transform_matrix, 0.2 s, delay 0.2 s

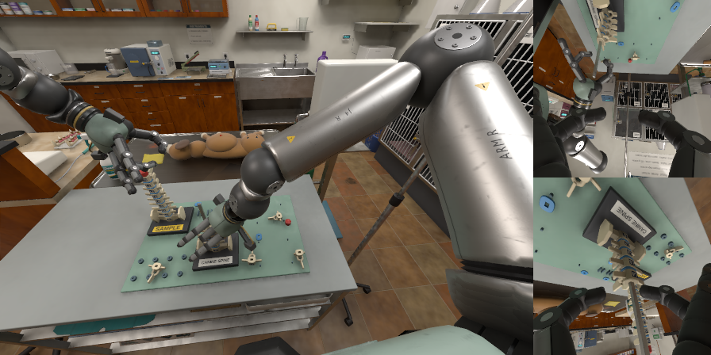R 448 73 183, 36 41 -84, -65 75 9, 40, tips 0 -29 129, 23 101 131, 0 29 130, -23 102 129. L 547 184 368, -13 -73 -67, 99 -17 -1, 39, tips 0 29 128, 23 -102 129, 0 -27 130, -23 -103 129. Base. Camera 137 -12 636, 73 -14 -67, -18 -98 0
right matrix: -0.668 -0.653 0.358 0.448 -0.517 0.753 0.408 0.073 -0.536 0.087 -0.840 0.183; gripper: 0.040; thumb: 0.000 -0.029 0.129; index: 0.023 0.101 0.131; middle: 0.000 0.029 0.130; ring: -0.023 0.102 0.129
left matrix: 0.104 0.986 -0.130 0.547 0.662 -0.167 -0.731 0.184 -0.742 -0.010 -0.670 0.368; gripper: 0.039; thumb: 0.000 0.029 0.128; index: 0.023 -0.102 0.129; middle: 0.000 -0.027 0.130; ring: -0.023 -0.103 0.129
base: 0.000 0.000 0.000

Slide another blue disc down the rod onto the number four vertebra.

right matrix: -0.181 -0.983 0.017 0.448 -0.840 0.164 0.518 0.021 -0.512 0.079 -0.855 0.162; gripper: 0.028; thumb: 0.000 -0.022 0.127; index: 0.023 0.100 0.131; middle: 0.000 0.017 0.127; ring: -0.023 0.100 0.132
left matrix: 0.117 0.982 -0.146 0.587 0.627 -0.187 -0.756 0.138 -0.770 -0.002 -0.638 0.352; ring: -0.023 -0.104 0.129
